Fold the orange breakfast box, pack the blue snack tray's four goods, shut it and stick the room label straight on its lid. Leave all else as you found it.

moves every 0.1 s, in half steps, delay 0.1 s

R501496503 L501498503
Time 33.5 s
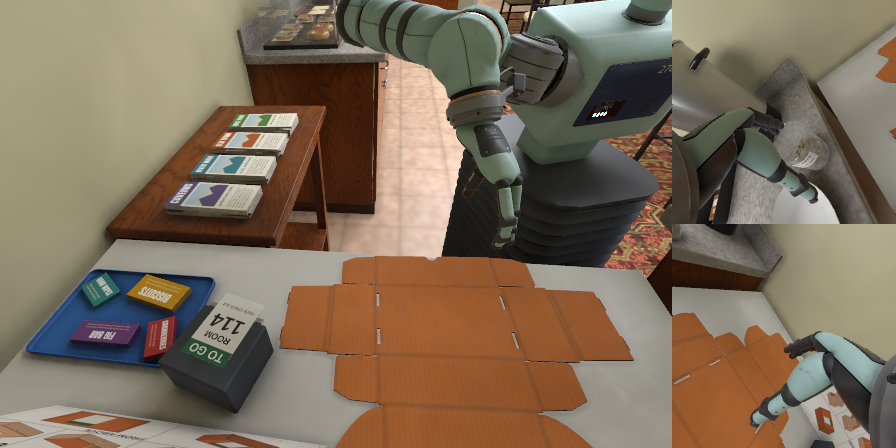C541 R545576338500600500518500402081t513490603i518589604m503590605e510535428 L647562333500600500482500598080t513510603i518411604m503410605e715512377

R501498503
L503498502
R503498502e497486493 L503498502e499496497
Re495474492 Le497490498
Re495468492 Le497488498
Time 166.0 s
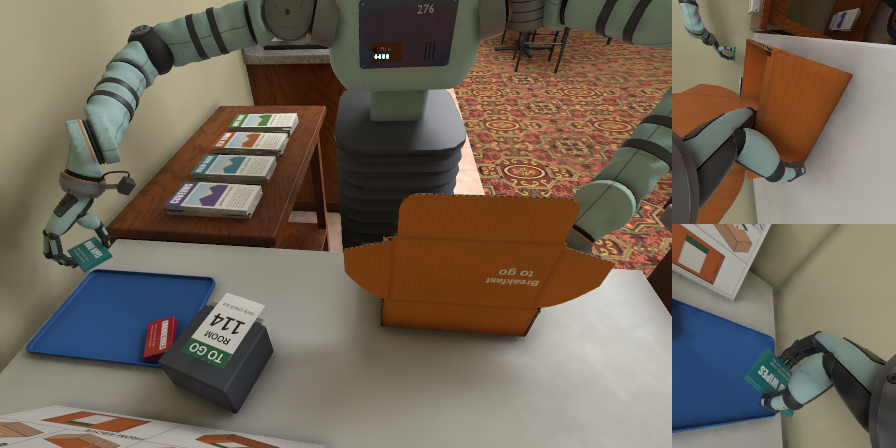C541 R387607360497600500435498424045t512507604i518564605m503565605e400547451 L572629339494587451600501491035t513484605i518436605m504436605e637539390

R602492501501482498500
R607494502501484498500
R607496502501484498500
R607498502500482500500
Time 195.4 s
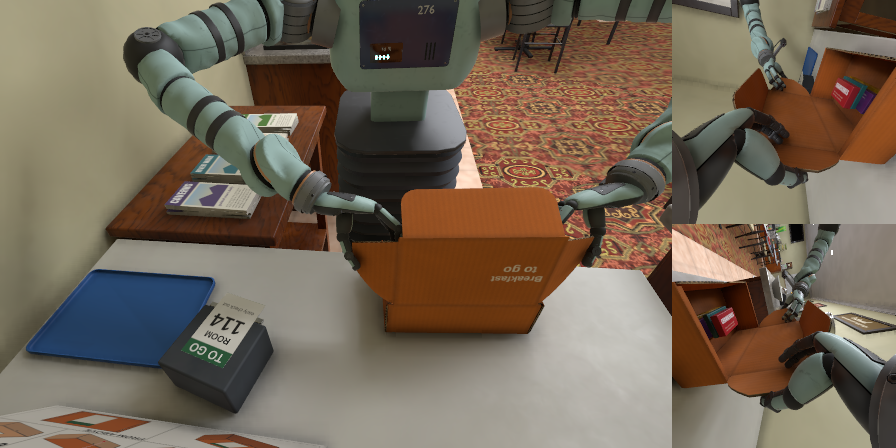C541 R510595339527576440593464497048t512508605i517568605m504569605e424539404 L577595337476576440594535506048t512492605i518432605m503431605e656538410

R514504508493534500500t501508499i500495499m500497499 L489504507491466499500t501486498i499509499m500504499
R512504507493534500500t502516498i500490499m500495499 L487502506491464495500t501499500i500499500m501500500
R513502506492534502500t502520497i500488498m500493499 L485500505492462490500m500499500
R516502505493534508500t501511499i500495500m500497500 L481500505493464489500t501506501
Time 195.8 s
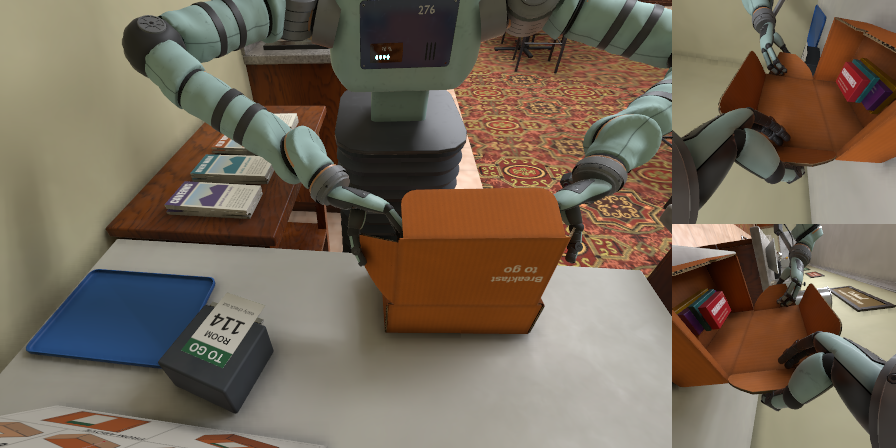C541 R512596340510572432590463475035t512516604i517561605m504566605e428537400 L575597338495574433590532528039t512486604i518436605m504433605e656561417

R519502507495532511500t501506500i500496500m500494500 L478500505494468487500
R522502506498532515500t500501500i500499500 L486498503496478491500t501501500
R520502505500530516500t500491502i500507501m500502501 L495496501
R513500506500518512500t500485501i500512501m500508501 Lt501499500
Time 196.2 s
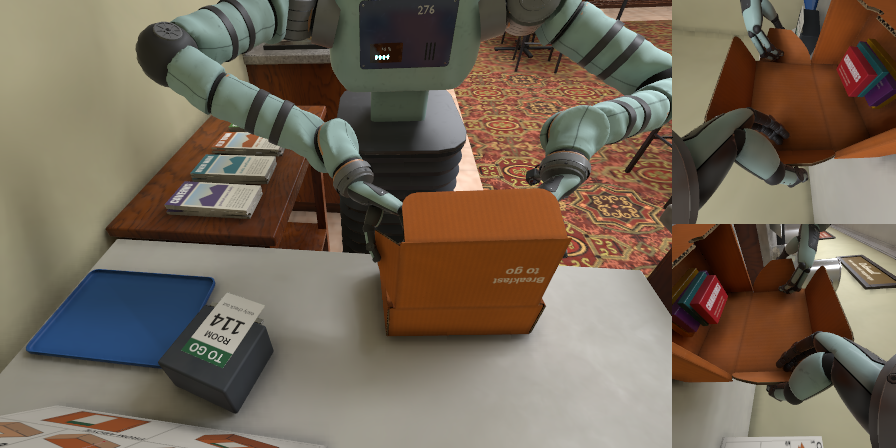C541 R515597341487571430584470454023t512523603i517556604m504560605e438539394 L573597339513572432585526545046t512492605i518432605m503432605e651571416

R507498504500506504500t501484501
Rt501488500 Lt501498500
Lt501497500
hold
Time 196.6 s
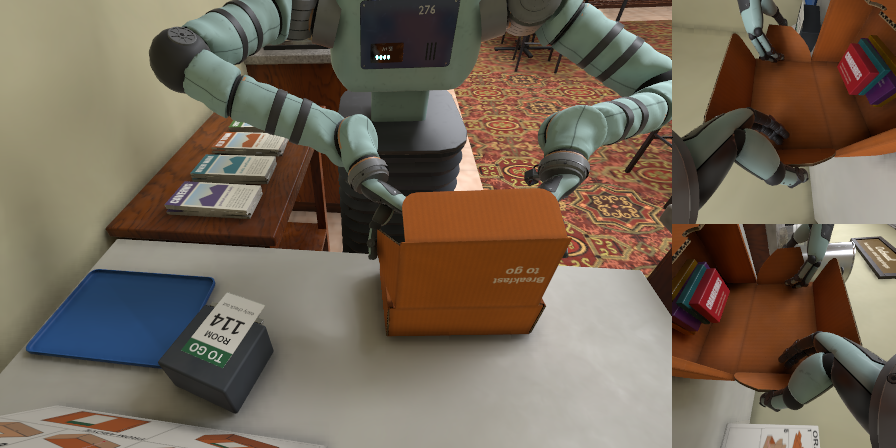C541 R516597341481570431582473450050t512505605i517568605m504568606e439539393 L573597339513572432585527545046t513492604i518432605m503432605e651571416

Rt501497500i500499500m500498500 Lt501499500i500501500m500501500
R502496504501490503500t501500500i500495500m500495500 L495496504502510497500i500505500m500505500
R505496508505478508500m500495500e497468501 L493496508504524493500t500501500
R505496510506470509500t500501500i500495500m500494500e496458502 L492496509505530491500i500505500m500505500
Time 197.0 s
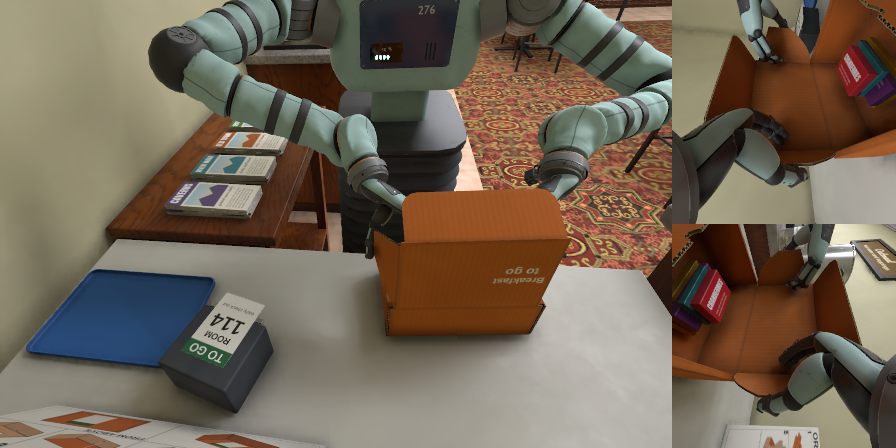C541 R517597341484570431585474454051t512502604i517565605m504565606e439536393 L572597339511572432588525540043t513491604i518435605m503435605e652567414

R505494510506468509500i500495500m500494500 L493494512506532490500i500504500m500504500
R505494510508468510500i500495500m500494500 L493494512506534490500t500499500i500504500m500504500
R506496509509468508500i500495500m500494500 L492496509508534491500t500499500i500504500m500504500
R506496509509468508500i500495500m500494500 L492496509508532491500i500504500m500504500
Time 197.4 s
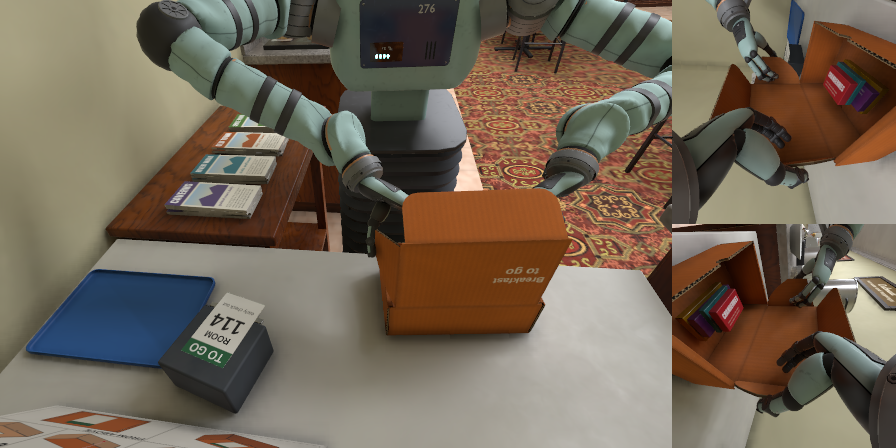C541 R519597343495573432595483475044t512501604i517559605m504558606e438528394 L570597341499575433597516517039t513492604i518440605m503440605e655552410

R506494509508468510500i500495500m500494500 L492494509508532491500i500504500m500504500
R503494507506476506500i500495500m500494500 L496494507507522492500i500504500m500504500
Ri500495500m500494500 L498494503502508497500i500504500m500504500
Ri500494500m500494500 Li500504500m500504500
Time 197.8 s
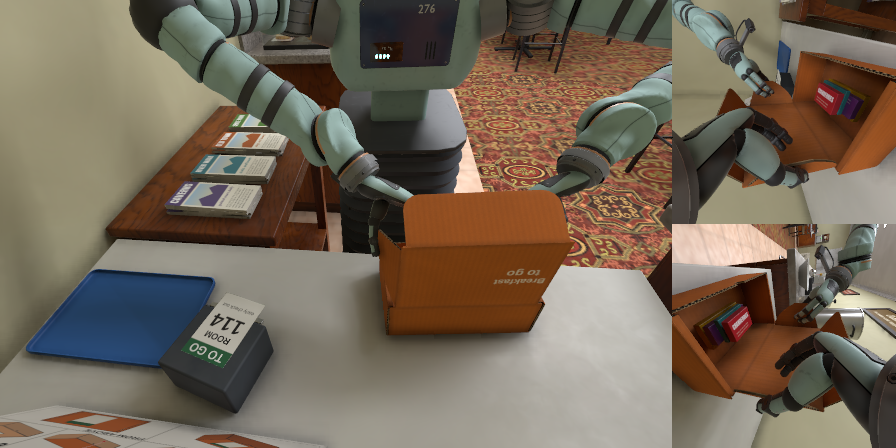C541 R520597344505576436599488494038t512501604i517553605m504551606e438523394 L569597342492578437599510500034t513492604i518445605m503445605e654541406

Ri500494500m500494499 Li500504500m500504500
Ri500494500m500494499 Li500504500m500504500
Rt500501500i500494500 Li500505500m500505500
Rt500504500i500497499m499500500 Li500505500m500505500
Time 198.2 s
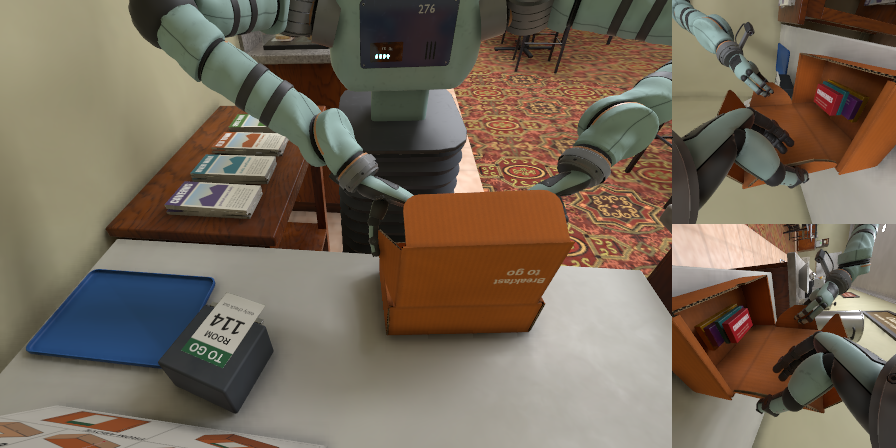C541 R520597345505576436599488494031t512501604i517546606m504543605e438523394 L569597342491578438599511499030t513492604i518450605m503450605e654541406

Rt501514500i500494497m500499499 Li500505500m500505500
Rt501525498i499489494m500495497 Li500505500m500505500
Rt502534494i499484491m501492495 Lt500494500i500503500m501500500
Ri499488493 Lt501484498i499506497m500502498
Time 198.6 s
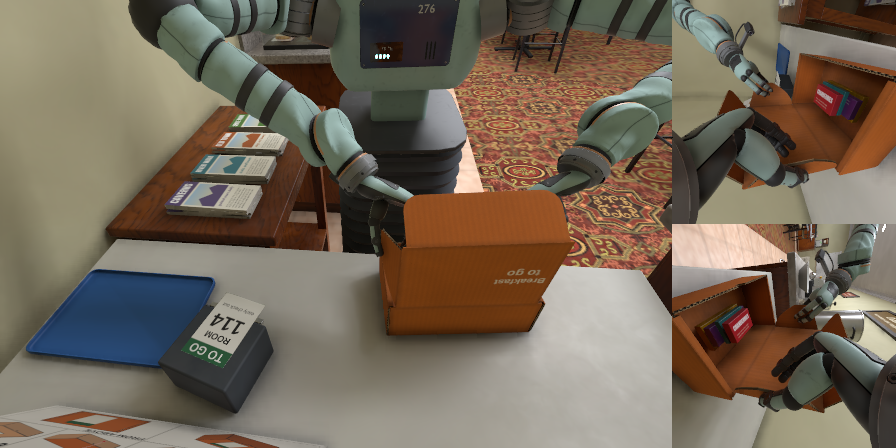C541 R520597345505576436599488494010t513516604i517536602m504540603e438523394 L569597342491578438599511499024t513492604i518456606m503456605e654541406

Rt502524492i499488495m501489497 Lt502473495i499512493m500505496
Rt501519493i498487494m500492499 Lt503466490i498516490m500508495
Rt502521492i498486492 Lt502474491i499511493
Rt502523491i498486491m501494497 Lt502477492i498513495m501508498
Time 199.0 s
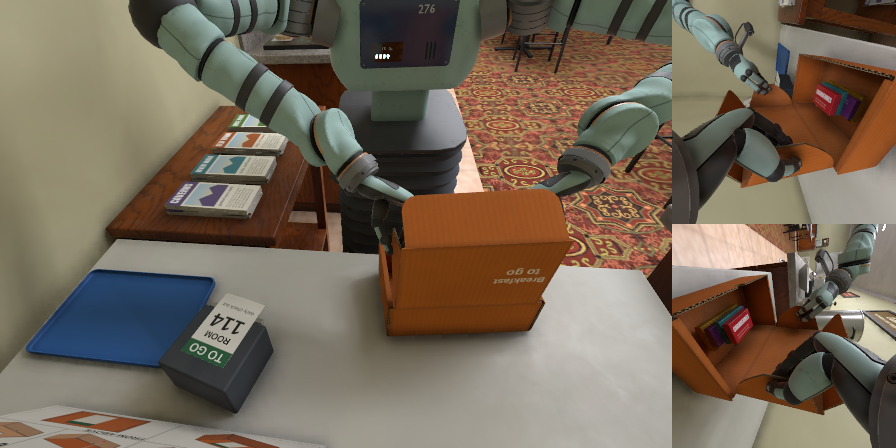C541 R520597345505576436599489494000t513522604i517532601m504534603e438523394 L569597342491578438599510499000t514474602i518464601m503461601e654541406

Rt503529488 Lt502478492i498515494
Lt503477491i498517491m501509498
Lt503473488i497518488m502510496
Lt503471487i497517489m501509496
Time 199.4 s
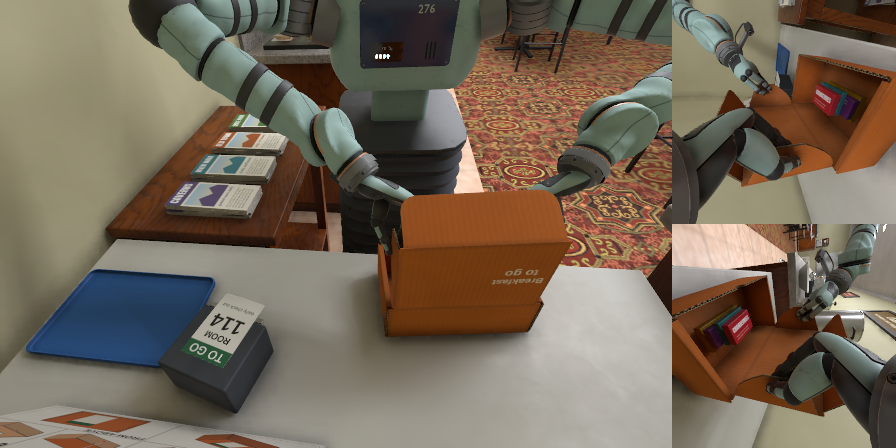C541 R520597345505576436599489494000t513522603i517532601m504534603e438523394 L569597342491578438599510499000t513475603i517466602m504464603e654541406

Li497516490
hold
Rt503528489m501494496 L498496503
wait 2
R503504502490496501500 L488502512493496500500
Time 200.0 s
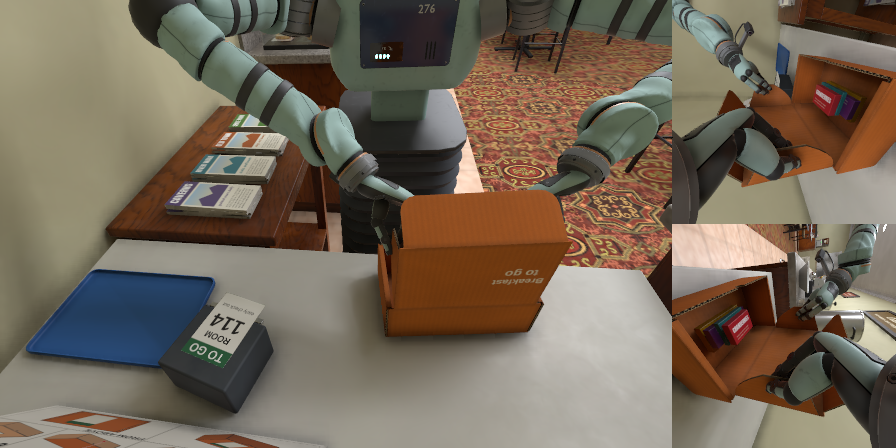C541 R520597345505576436599489494000t513522604i517532601m504534603e438523394 L569597342491578438599510499000t513476604i517467602m504465604e654541406

R506510506480492502500 L479508520484494500500
R503516514472494500500 L484512523474494501500
R501518522468498499500e480568509 L494514525468498502500
R499520525465500500500i497485490m501494496e485566510 L499516525464500502500
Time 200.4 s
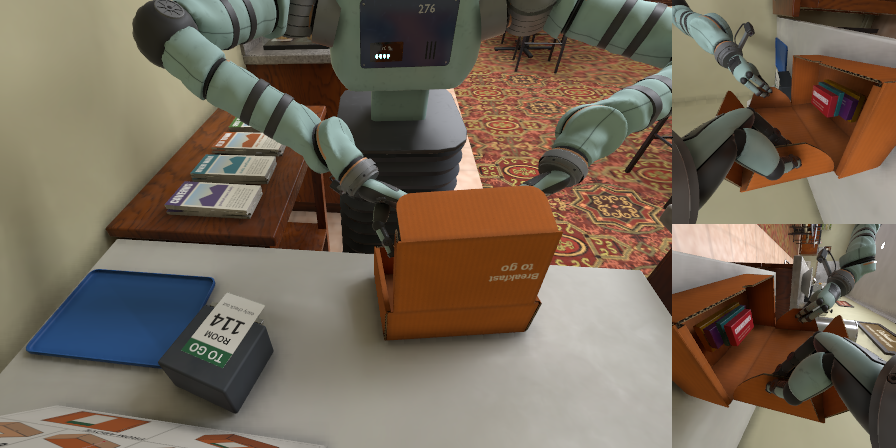C541 R521600347506563423599489499000t514523604i517532602m504533603e435534396 L566599346493566425599511501000t513476604i517467602m504466603e655556413

R500520523465500500500e487572513 L497520524464500502500
R501522522466500498500e488576516 L498522522465498500500
R502524520466498498500 L499524521465498500500
R500524519465498500500 L497526520464500502500
